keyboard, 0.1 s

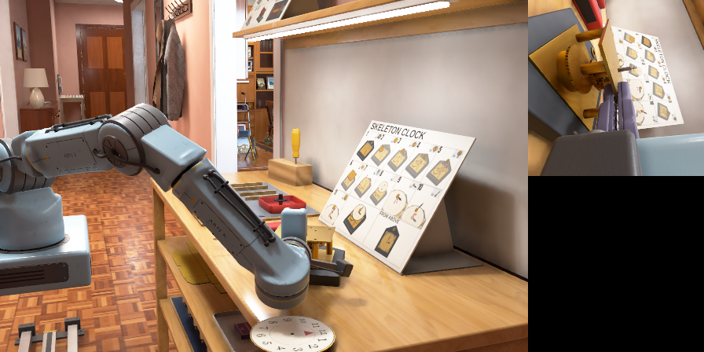R 69 313 992, 21 1 98, -1 -100 1, 3. Base. Camera 387, 0 19 98, 100 0 0

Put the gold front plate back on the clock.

> f2 x3
